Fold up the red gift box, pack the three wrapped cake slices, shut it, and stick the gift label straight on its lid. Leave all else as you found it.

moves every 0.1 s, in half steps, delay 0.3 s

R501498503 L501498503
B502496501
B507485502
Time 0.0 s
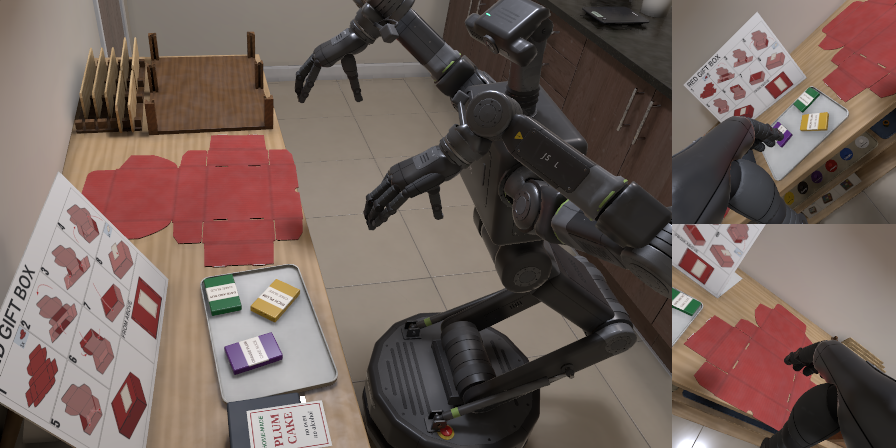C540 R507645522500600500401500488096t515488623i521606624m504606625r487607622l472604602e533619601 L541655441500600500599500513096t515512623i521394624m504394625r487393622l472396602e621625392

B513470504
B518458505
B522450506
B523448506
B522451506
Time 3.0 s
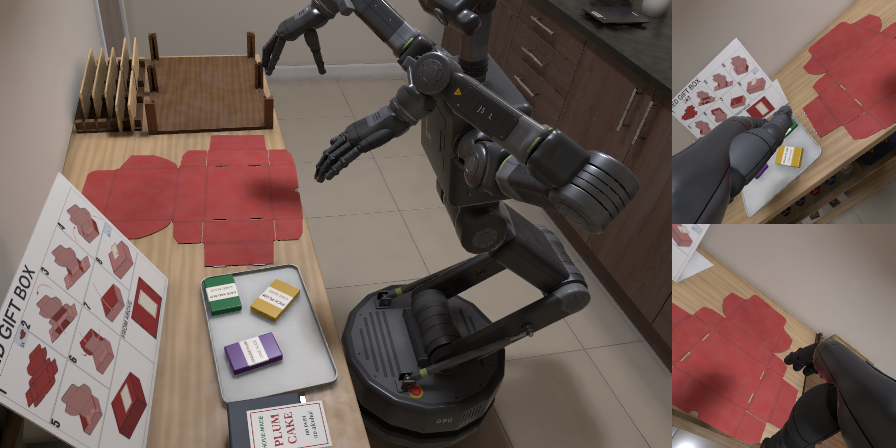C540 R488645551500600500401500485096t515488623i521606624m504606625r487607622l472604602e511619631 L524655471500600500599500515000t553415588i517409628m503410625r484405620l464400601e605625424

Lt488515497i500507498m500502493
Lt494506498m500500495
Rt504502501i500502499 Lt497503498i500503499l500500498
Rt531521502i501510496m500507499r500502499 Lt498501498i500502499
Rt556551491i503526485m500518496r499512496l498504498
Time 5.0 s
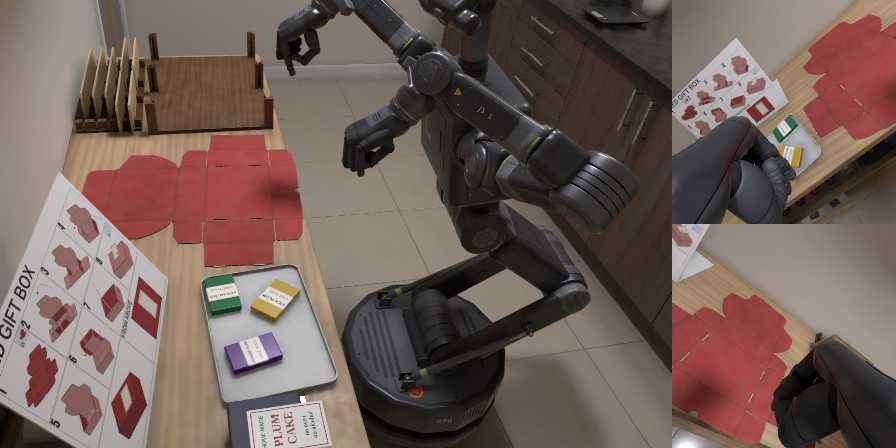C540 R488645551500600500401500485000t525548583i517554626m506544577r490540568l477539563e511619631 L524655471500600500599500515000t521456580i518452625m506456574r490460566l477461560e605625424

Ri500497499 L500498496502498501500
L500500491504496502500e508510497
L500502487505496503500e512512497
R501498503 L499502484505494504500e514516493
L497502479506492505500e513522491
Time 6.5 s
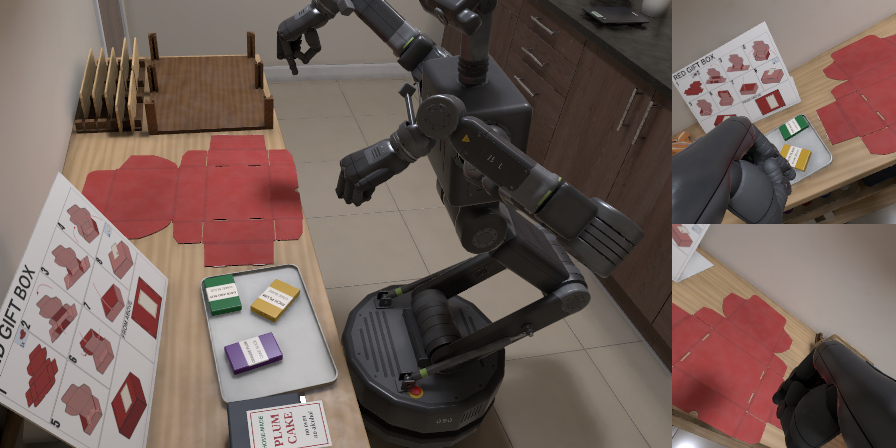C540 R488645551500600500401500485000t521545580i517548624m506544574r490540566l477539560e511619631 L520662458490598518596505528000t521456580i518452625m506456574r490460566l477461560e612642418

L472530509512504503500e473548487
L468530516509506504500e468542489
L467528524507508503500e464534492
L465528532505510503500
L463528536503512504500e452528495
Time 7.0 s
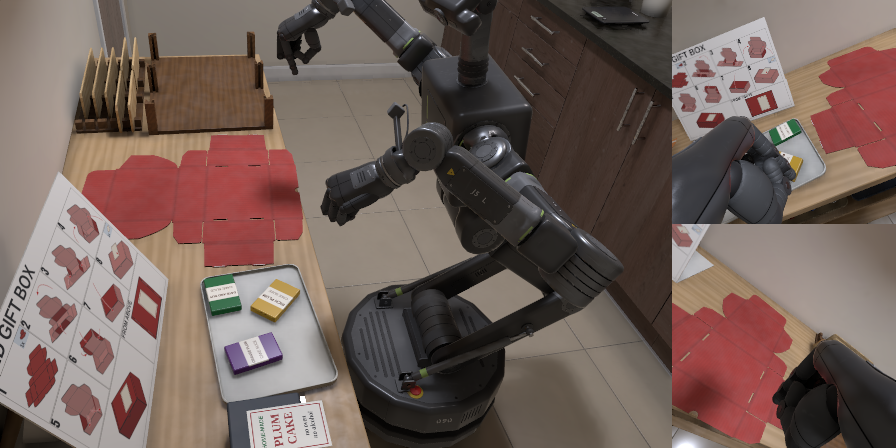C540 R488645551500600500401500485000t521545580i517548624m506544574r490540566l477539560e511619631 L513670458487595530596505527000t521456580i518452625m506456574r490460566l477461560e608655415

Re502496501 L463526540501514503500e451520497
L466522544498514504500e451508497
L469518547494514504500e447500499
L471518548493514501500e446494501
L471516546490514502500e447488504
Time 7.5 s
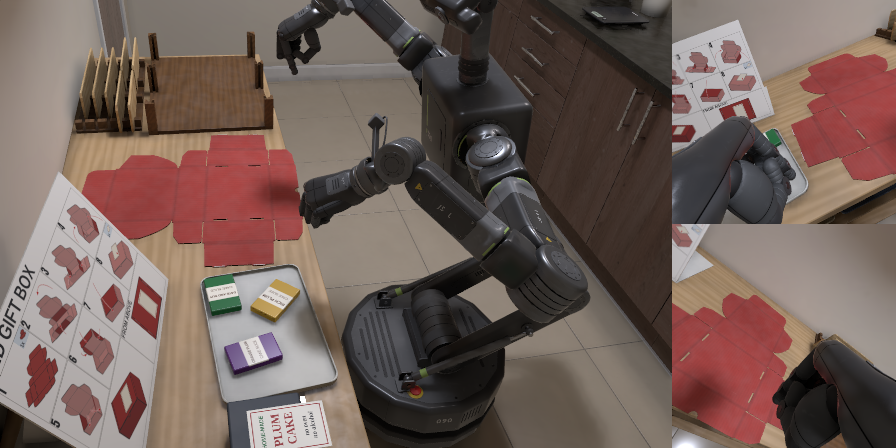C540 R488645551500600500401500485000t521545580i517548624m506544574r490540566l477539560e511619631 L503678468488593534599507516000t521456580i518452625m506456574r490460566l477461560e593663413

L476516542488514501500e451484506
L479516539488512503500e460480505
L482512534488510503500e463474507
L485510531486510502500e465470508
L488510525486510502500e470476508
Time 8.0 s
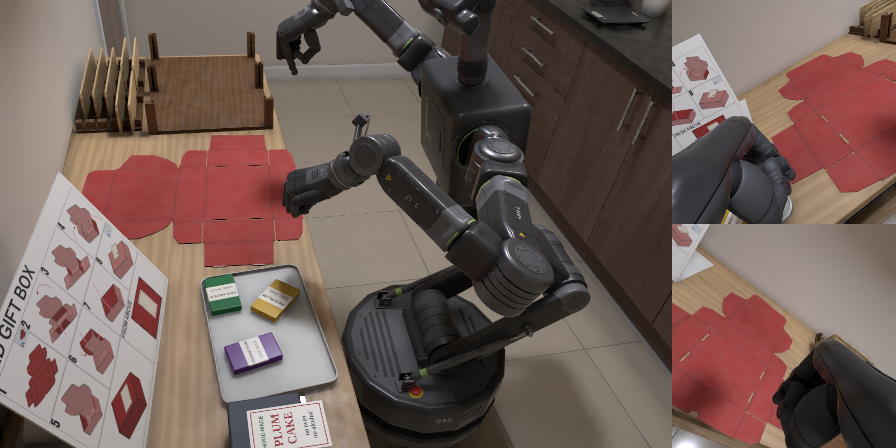C540 R488645551500600500401500485000t521545580i517548624m506544574r490540566l477539560e511619631 L496682477491596528600509504000t521456580i518452625m506456574r490460566l477461560e582661414

L488508521486508502500e474474508
Re503496504 L491508515486506502500e479472508
R503498504 L492506512488506503500e481474507
Re501502498 L495506511488506501500e486480507
L495500506490504502500e488482507
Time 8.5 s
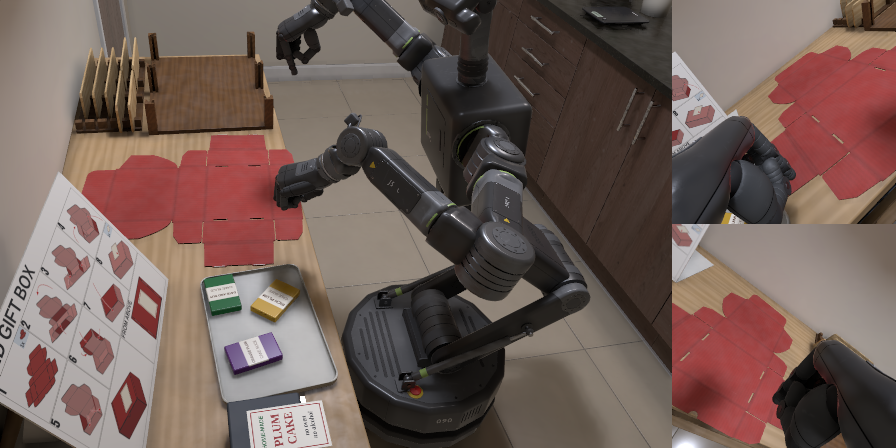C540 R488644551500600500401500485000t521545580i517548624m506544574r490540566l477539560e511618631 L491686483491598516599510494000t521456580i518452625m506456574r490460566l477461560e573653416

L496502505493502501500e494484504
L498500504495500502500
hold
hold
L501498503498502499500
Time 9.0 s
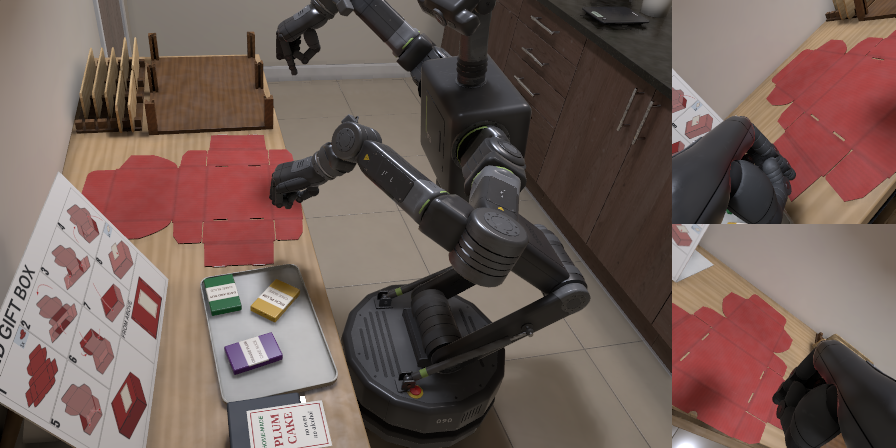C540 R487645551500600500401500485000t521545580i517548624m506544574r490540566l477539560e511619631 L490687484490599509599511490000t521456580i518452625m506456574r490460566l477461560e571649417

hold
hold
hold
hold
hold
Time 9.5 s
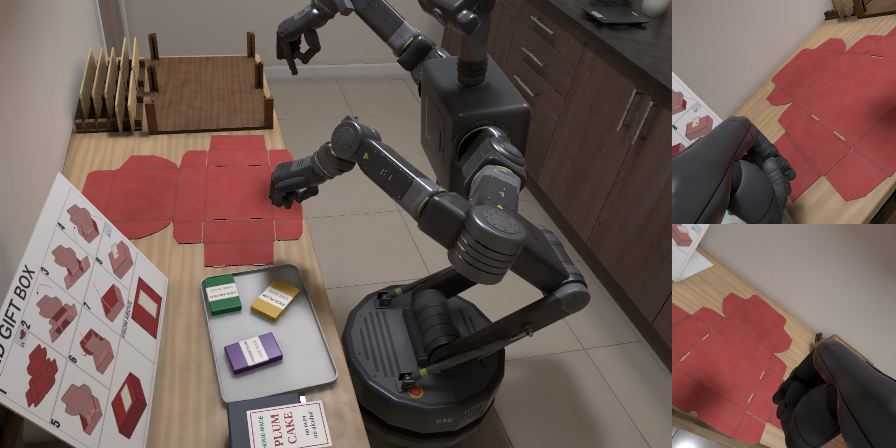C540 R488645551500600500401500485000t521545580i517548624m506544574r490540566l477539560e512619631 L490687484490599507599510489000t521456580i518452625m506456574r490460566l477461560e570649418

L503496504
hold
L503496504
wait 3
R504500500496500498500
R509504495492500494500
R515510487485502489500
R522514482480502482500e499506506
R530514474474504476500e503504512
R539512470466506469500e503506517
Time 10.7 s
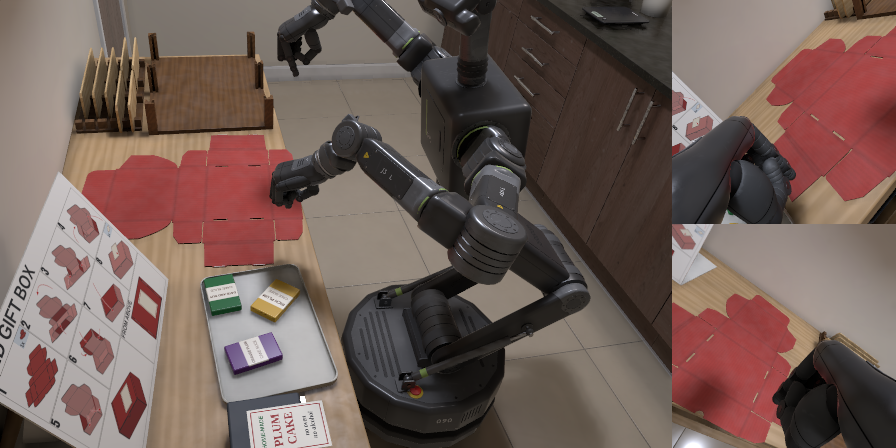C540 R489645550503600496401502485000t521545580i517548624m506544574r490540566l477539560e511619632 L490687484490599507599510489000t521456580i518452625m506456574r490460566l477461560e570648418

R548512465459510461500e501512521
R554506461456514453500e502512523
R557498458451518444500e503516526
R561486456448524433500e504518529
R560472458446530423500e505520531
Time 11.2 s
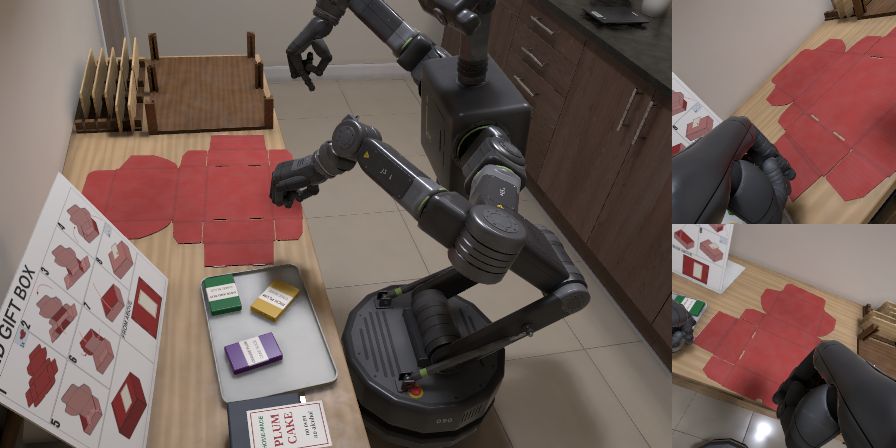C540 R500649539532588465405529487000t521545580i517548624m506544574r490540566l478539560e511622636 L490687484490599507599510489000t521456580i518452625m506456574r490460566l477461560e570648418

R556452460445534414500e507518532
R545438466446540404500e508520535
R526424473448544396500e509520533
R502414481448548385500e510524536
R475412493450550377500e511528538
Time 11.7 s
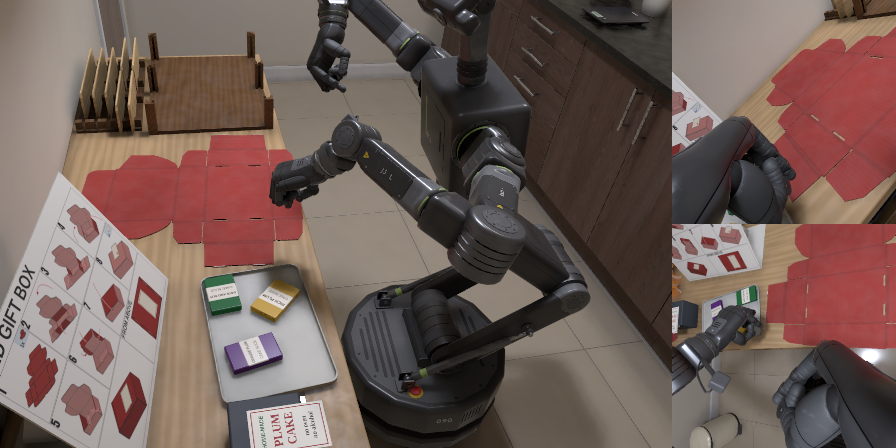C540 R515640528557536426434574485000t521545580i517548624m506544574r490540566l478539560e513625642 L490687484490599507599510489000t521456580i518452625m506456574r490460566l477461560e570648418

R447418508451552369500e512530539
R423430523456550364500e513528537
R400448539456550360500e516526536
R385474552455552357500
R379506564457552358500
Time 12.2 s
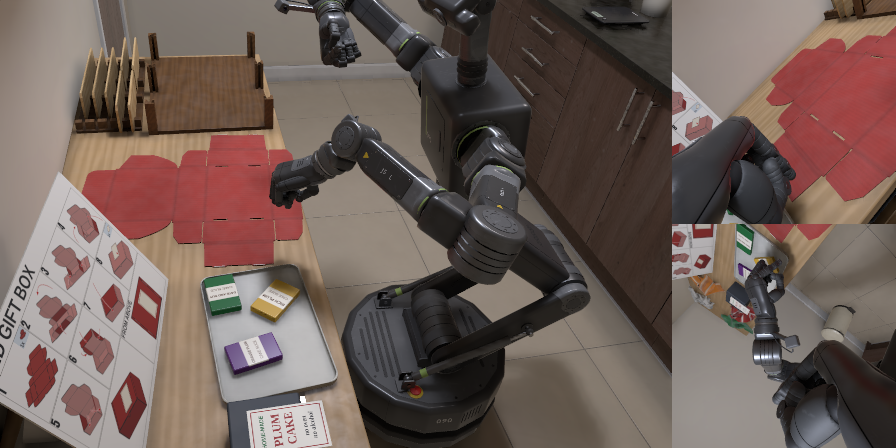C540 R508617524510456411519589459000t521545580i517548624m506544574r490540566l478539560e515631651 L490687484490599507599510489000t521456580i518452625m506456574r490460566l477461560e570649418

R378536575456550360500
R386566586454550363500
R403590589456552369500
R424608590460552375500
R449620589461554382500
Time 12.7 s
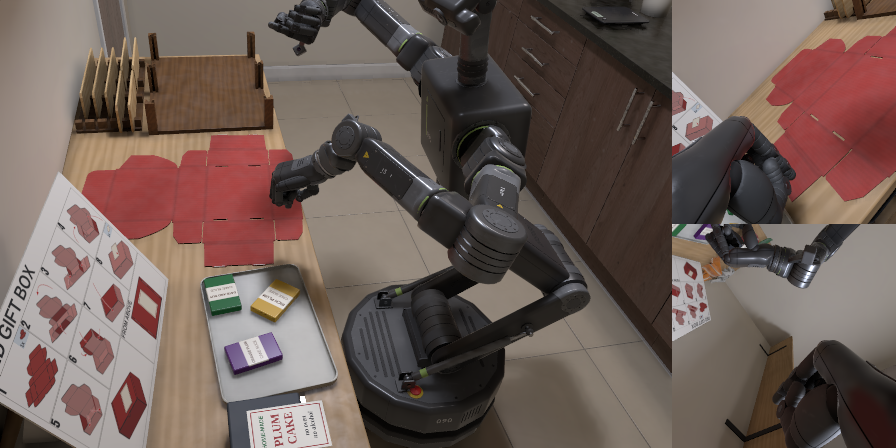C540 R474618540420477444556504417000t521545580i517548624m506544574r490540566l478539560e520636660 L490687484490599507599510489000t521456580i518452625m506456574r490460566l477461560e570648418

R472628588464554388500e522518524
R492626582469554397500
R511618576473552408500
R526608567478550416500
R534594558484546426500
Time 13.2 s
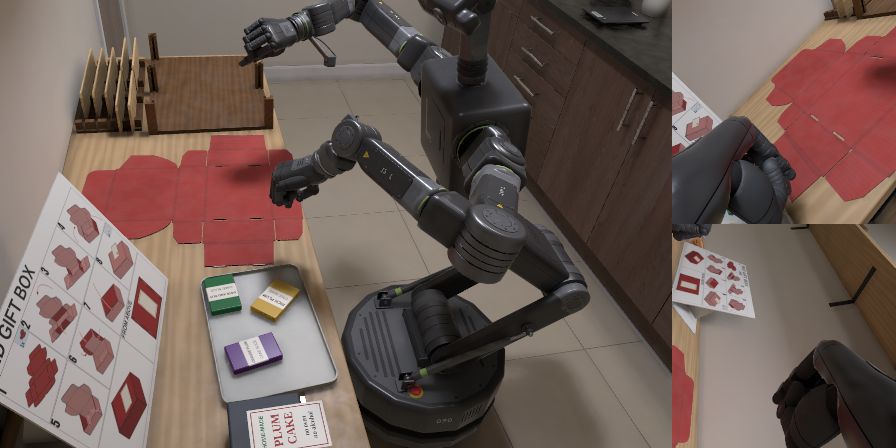C540 R458651564422559479482447417000t521545580i517548624m506544574r490540566l478539560e525643667 L490687484490599507599510489000t521456580i518452625m506456574r490460566l477461560e570648418

R540582550489542435500
R544570543491536445500
R540554537495530455500e512502508
R535540530497524465500
R526526519499518475500
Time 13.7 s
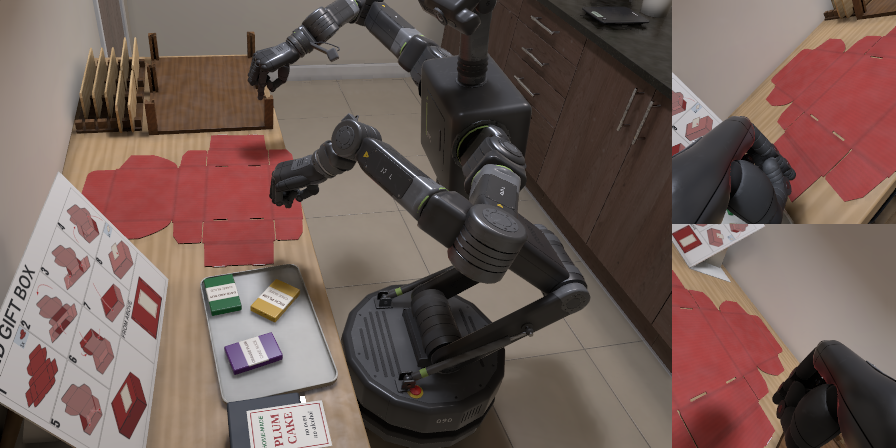C540 R468680581474596490419473448000t521545580i517548624m506544574r490540566l478539560e530648672 L490687484490599507599510489000t521456580i518452625m506456574r490460566l477461560e570648418

R519516511499512484500
R509506504
hold
hold
hold
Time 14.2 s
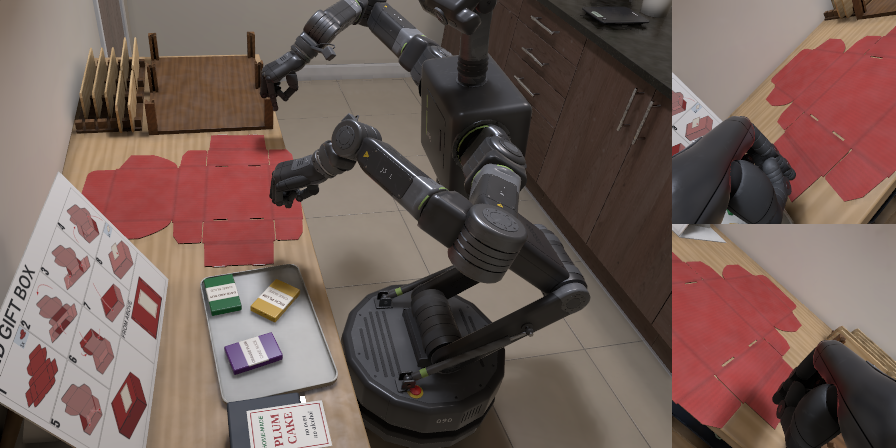C540 R475687586492599490408489461000t521545580i517548624m506544574r490540566l478539560e532649673 L490687484490599507599510489000t521456580i518452625m506456574r490460566l477461560e570648418

hold
hold
R502496501
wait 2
R502496501
hold
R503498499
R503512493 L502512501
R506534483 L504532502
R508556473501500498500 L503554504
R509568467 L501568503
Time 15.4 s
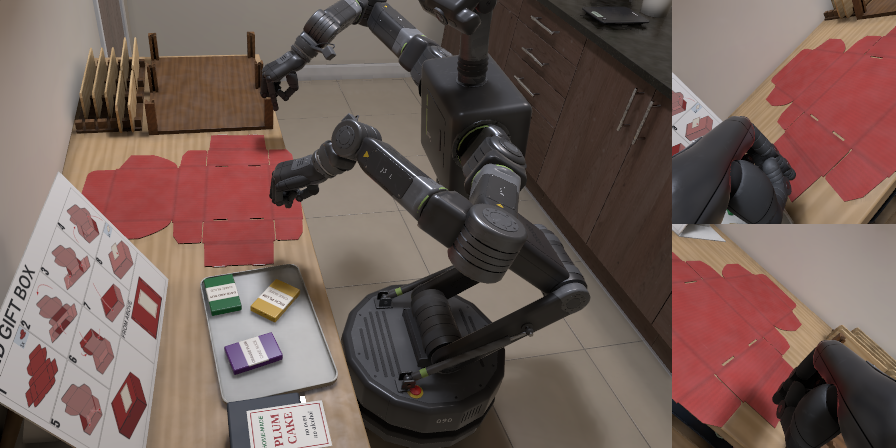C540 R475687586492599490409489461000t521545580i517548624m506544574r490540566l478539560e531649673 L490687485490599507599510489000t521456580i518452625m506456574r490460566l477461560e570649418

R506566468e471508482 L500566504501498503500
R506554474 L503554504
R506532483 L503532504
L502512501500500500500
R503500499 L502500501
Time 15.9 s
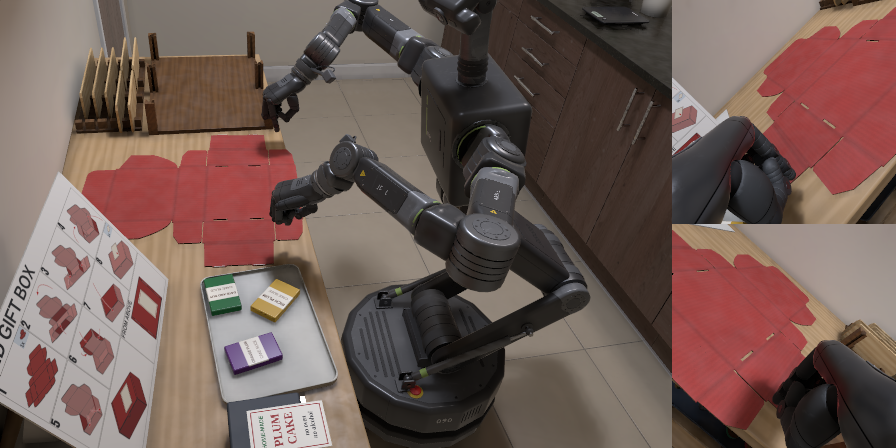C540 R476701580493599490408490461000t521545580i517548624m506544574r490540566l478539560e526651670 L490701485490599507599511490000t521456580i518452625m506456574r490460566l477461560e569653417

hold
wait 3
L501498498
hold
hold
hold
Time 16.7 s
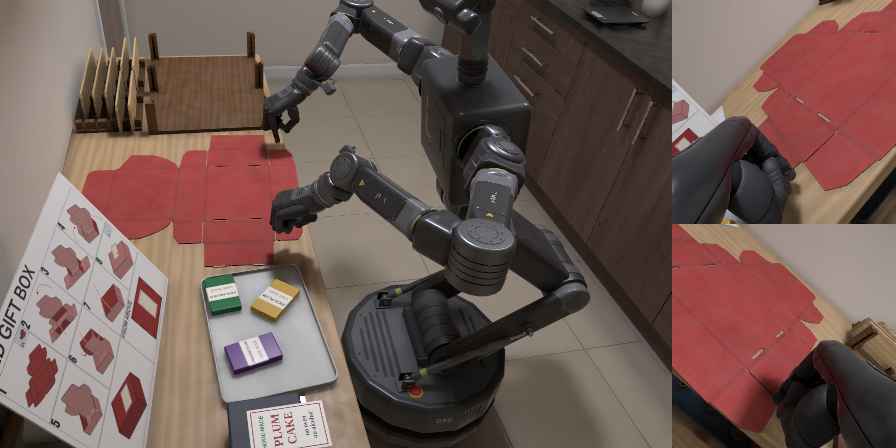C540 R476705577493599490408490461000t521545580i517548624m506544574r490540566l478539560e523652668 L490705485490599507599511490000t521456580i518452625m506456574r490460566l477461560e569655417

R501514503 L501516503
R501530503 L502532505500502500500e492504503
R501538503 L501538507
R501532503499500502500 L501528507
R502526501 L502524505
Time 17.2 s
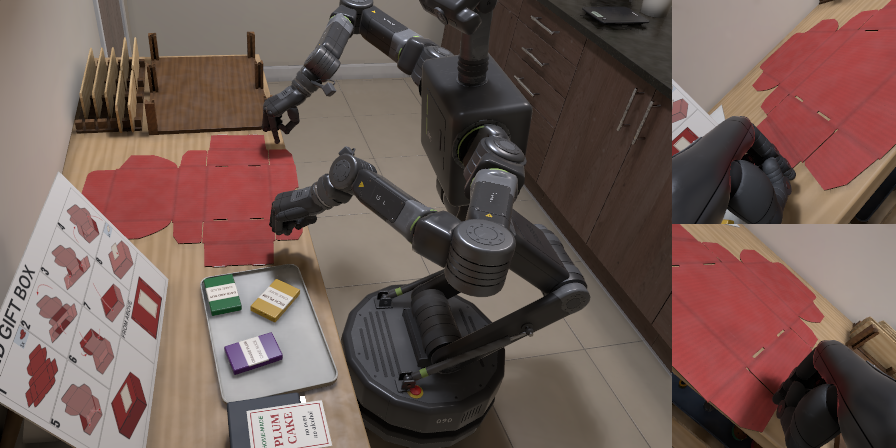C540 R476707577493599490408490461000t521545580i517548624m506544574r490540566l478539560e523652668 L490707485490599507599511490000t521456580i518452625m506456574r490460566l477461560e568655417

R503522499 L503516504
R504516500i500501500 L502508501
Ri500501500 L502506501
Ri500499500
Ri500500501
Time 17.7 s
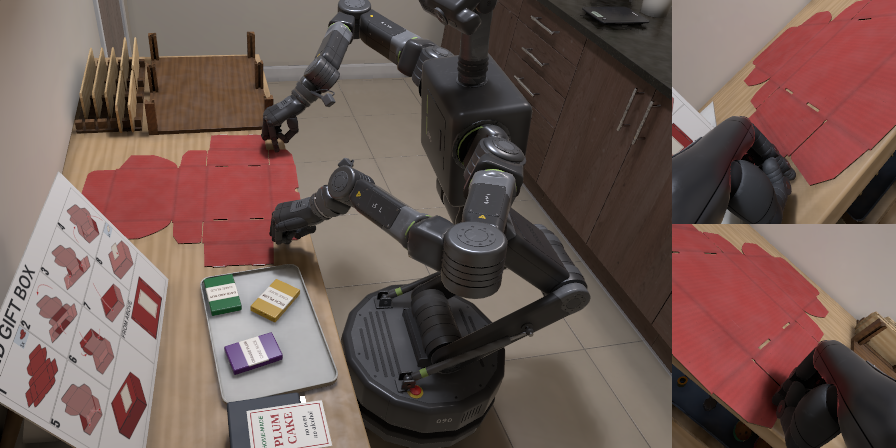C540 R476713578491599490409488461000t521545580i517546624m506544574r490540566l478539560e523656668 L490714487489599507599511489000t521456580i518452625m506456574r490460566l477461560e566657418

Li499500500
Ri500502501 L500504504
R504514500 L499502511
Ri499503501 L499502515
L499502517
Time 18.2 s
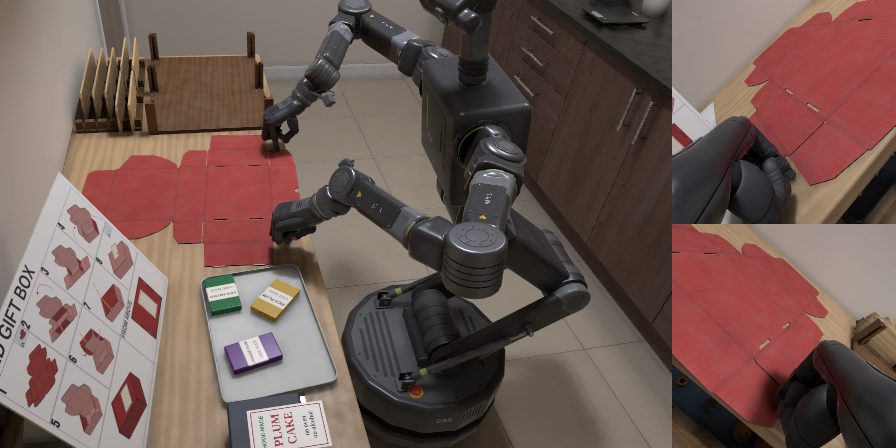C540 R476713578491599489409488461000t521544580i517546624m506544574r490540566l478539560e523657668 L490714487489599508599512489000t521456580i517452624m506456574r490460566l477461560e566657418

R504514500i499503501 L498500513507500499500i499499500
Ri499504501 L500494509522500501500i499498501
L502488505531502504500i499497501
L502480505538502505500
L501472507539502505500i499496501
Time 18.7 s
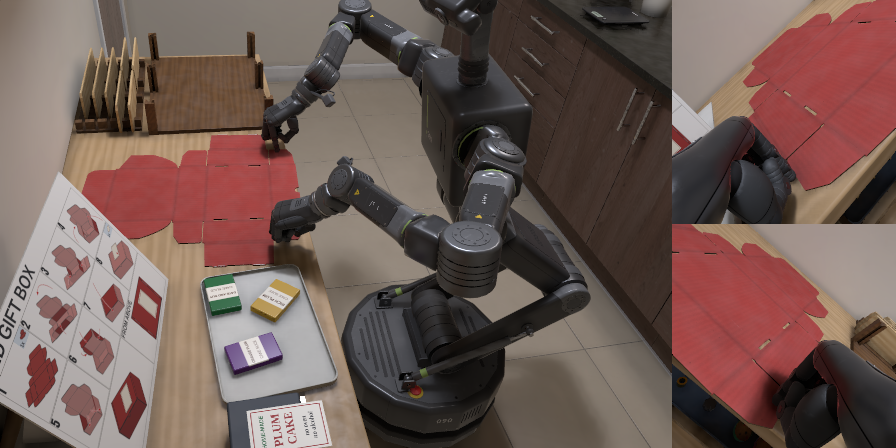C540 R476713577491599490409488461000t521544580i517546624m506544574r490540566l478539560e523657668 L489714489490599510599511490000t521456580i518454624m506456574r490460566l477461560e564657418

L500466513537500506500
Ri499505502 L497458525531500506500
R502512501i499506502 L495452539519500502500
L492454558e459480512
Ri499506502 L491464575i499495502e436476518
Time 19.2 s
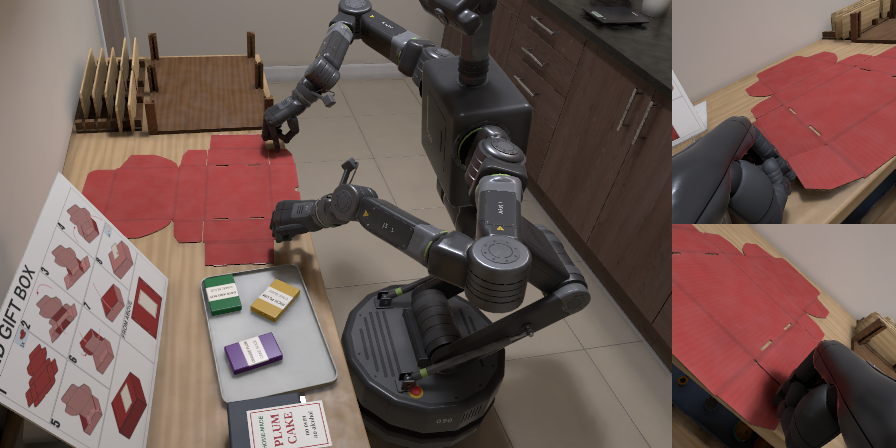C540 R476713577491599490409488461000t521544580i518546624m506544574r490540566l478539560e523657668 L489708490485591540598518495000t521456580i518454624m506456574r490460566l477461560e576661415

L489482583502502501500i499495502e423484528
L488504587
L487524578
Ri499507502 L490540568
L493548552
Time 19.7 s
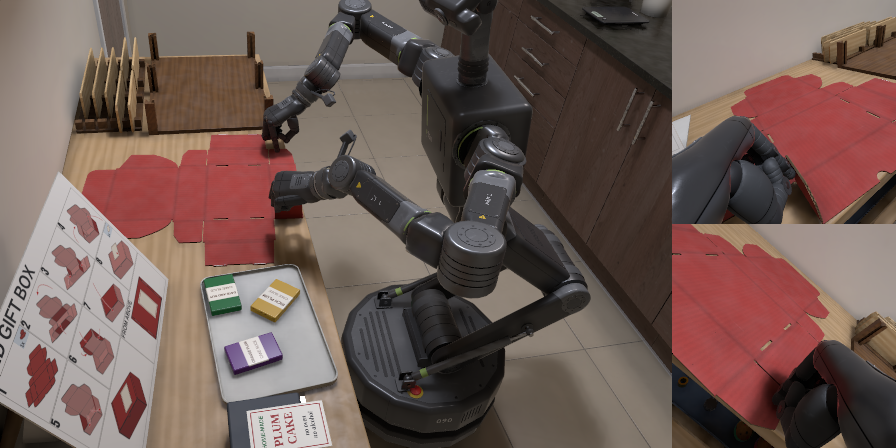C540 R476713577491599489409488461000t521544580i517547624m506544574r490540566l478539560e523656668 L487700509485588545598519495000t521456580i517450625m506456574r490460566l477461560e561657420

L495546533i499499500
L497540516e481524513
L499532506e490514506
Ri499508502 L502522501
Li499496501
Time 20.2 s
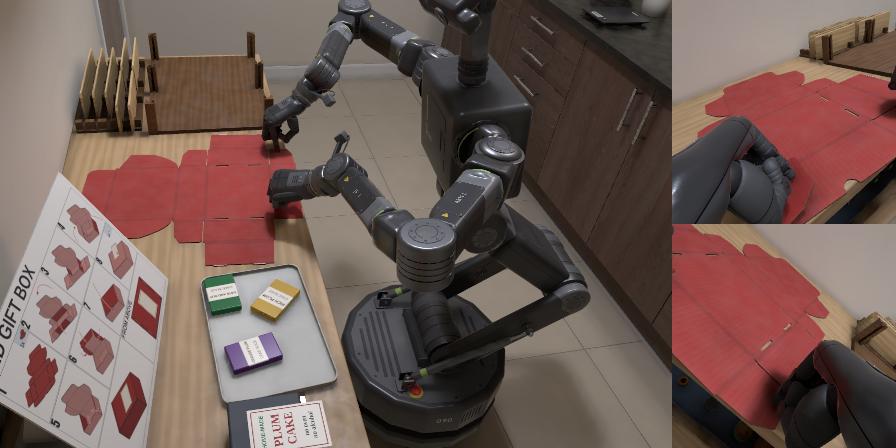C540 R476713577491599489409488461000t521544580i517547624m506544574r490540566l478539560e523656668 L485710521485588546598520495000t521456580i517451625m506456574r490460566l477461560e549663425

Li499497501
Ri498509502
Li499497501
R499510502
R499496511i498510503
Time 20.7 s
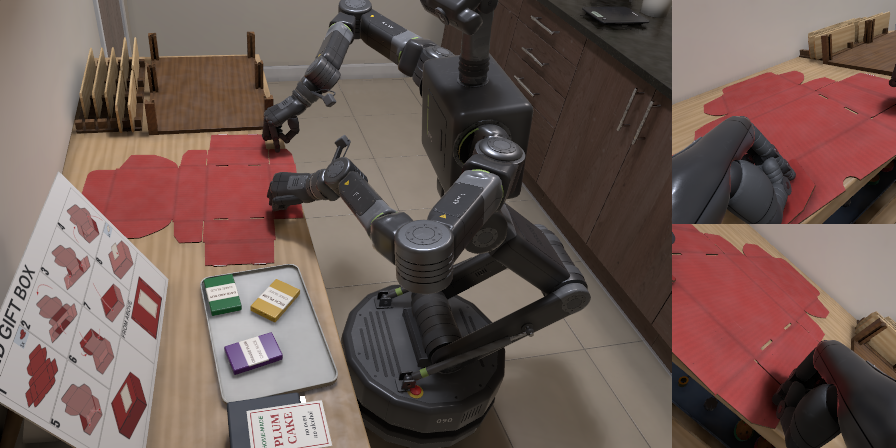C540 R476713578491599489409488461000t521544580i517547624m506544574r490540566l478539560e523657668 L485711521483587546598521495000t521456580i517452625m506456574r490460566l477461560e549664426

R498482523
R494478537
R492486540i501496499 L502518501
R496504527i501493498
R498514508i501493498
R499518497
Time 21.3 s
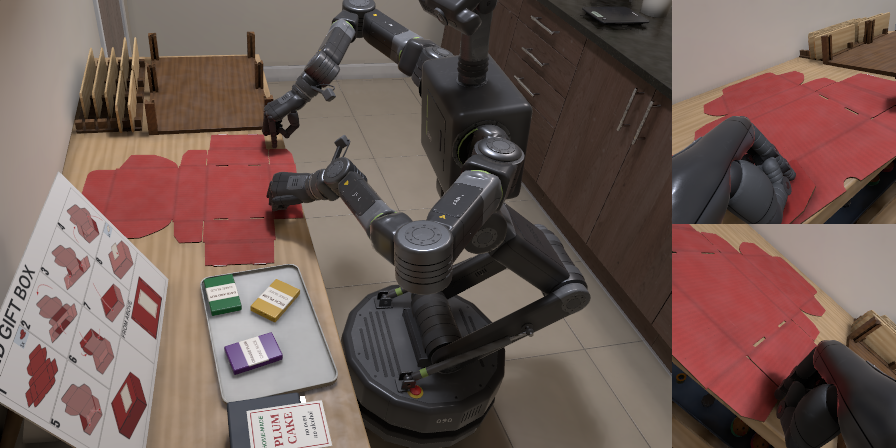C540 R476710582492599490409489461000t521544580i516555627m506544574r490540566l478539560e527656671 L485711521483587546598521495000t521456580i517452624m506456574r490460566l477461560e549664426

R500516496e494498495
R500510491
R501502485i500499500
R501502483
R502502486498498499500
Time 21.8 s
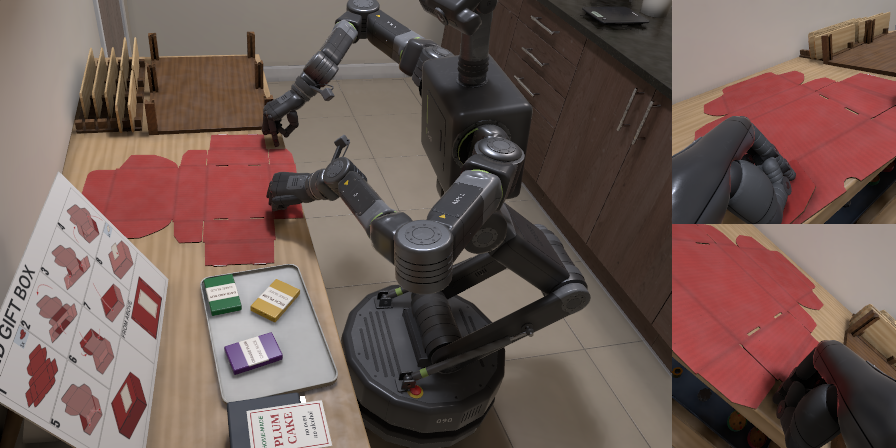C540 R475713585492599490409489461000t521544580i517548624m506544574r490540566l478539560e529657673 L484711521483587546598521495000t521456580i517453624m506456574r490460566l477461560e549664426

R502498492486498498500i500501500 Li499496501
R502492496472498493500
R504484497465500495500i500502501
R503476495462500495500
R503470488462498495500 Li499494502
